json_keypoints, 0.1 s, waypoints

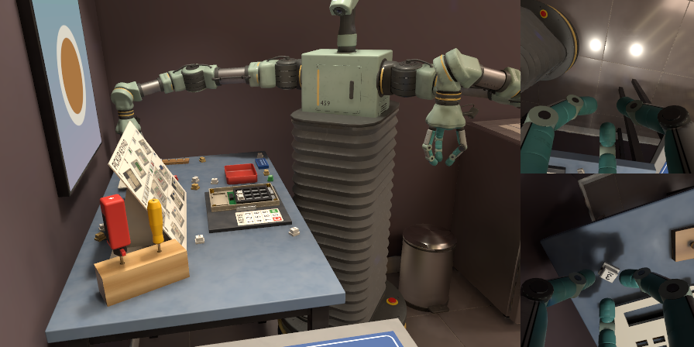R 348 -764 911, 0 0 -100, 15 99 0, 31, tips 0 -23 147, 20 12 147, -20 12 146. L 342 382 1049, 0 0 -100, 17 99 0, 25, tips 0 20 147, 18 -10 147, -18 -10 147. Base. Camera 1542 537 1446, -80 -48 -35, -50 87 -4
{"right": {"points": [348.4, -763.9, 1031.3, 344.3, -788.6, 911.2, 352.0, -738.4, 911.3], "thumb": [0.0, -23.5, 147.0], "index": [20.0, 11.8, 146.7], "middle": [-20.4, 11.7, 146.4]}, "left": {"points": [341.6, 382.2, 1169.4, 345.5, 404.1, 1049.3, 337.8, 359.7, 1049.4], "thumb": [0.0, 20.4, 147.0], "index": [18.1, -10.4, 146.7], "middle": [-17.8, -9.9, 146.7]}, "base": [0.0, 0.0, 0.000]}

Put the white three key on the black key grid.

{"right": {"points": [348.0, -764.1, 1002.1, 344.0, -789.1, 882.1, 351.8, -738.5, 882.1], "thumb": [0.0, -23.7, 147.1], "index": [20.2, 12.0, 146.8], "middle": [-20.7, 11.7, 146.5]}, "left": {"points": [341.2, 382.0, 1169.0, 345.3, 404.5, 1049.1, 337.1, 360.3, 1048.9], "thumb": [0.0, 20.5, 147.0], "index": [18.3, -10.1, 146.9], "middle": [-17.1, -9.7, 146.9]}, "base": [0.0, -0.3, 0.001]}
